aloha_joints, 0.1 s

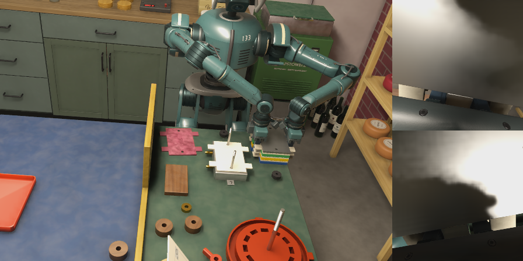R joints 103 -14 -122 75 -66 61 169, 413 121 12, 0 1 -100, 100 0 0, 33. L joints 80 59 -93 113 -100 82 145, 412 253 12, 0 0 -100, -100 0 0, 26. Torso joints 383. Base. Camera 1625 -255 989, -80 9 -60, 3 99 11
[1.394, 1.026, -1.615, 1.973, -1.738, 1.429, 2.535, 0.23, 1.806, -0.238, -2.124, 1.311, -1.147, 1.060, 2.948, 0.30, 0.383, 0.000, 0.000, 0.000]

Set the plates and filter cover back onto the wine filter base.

[1.393, 1.024, -1.616, 1.971, -1.736, 1.428, 2.538, 0.15, 1.806, -0.238, -2.124, 1.311, -1.146, 1.061, 2.948, 0.15, 0.383, 0.000, 0.000, 0.000]
